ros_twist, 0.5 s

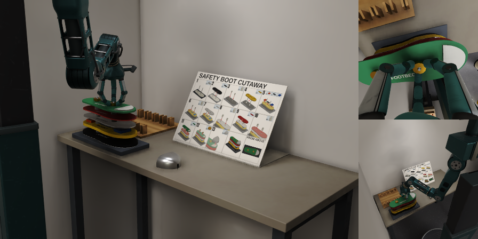R 348 302 233, 1 0 -100, -51 -86 0, 21, tips 0 -17 151, 18 10 151, -16 9 151. Base. Camera -418 -1321 662, 53 80 -27, 84 -55 0

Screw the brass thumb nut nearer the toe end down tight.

twist: {linear: {x: 0.000, y: -0.001, z: -0.002}, angular: {x: -0.02, y: 0.00, z: 1.02}}
gripper: {position: 0.024}
thumb: {thumb_x: 0.000, thumb_y: -0.056, thumb_z: 0.034}
index: {index_x: 0.074, index_y: 0.043, index_z: 0.055}
middle: {middle_x: -0.071, middle_y: 0.041, middle_z: 0.054}
cmd_vel: {linear: {x: 0.000, y: 0.000}, angular: {z: 0.000}}
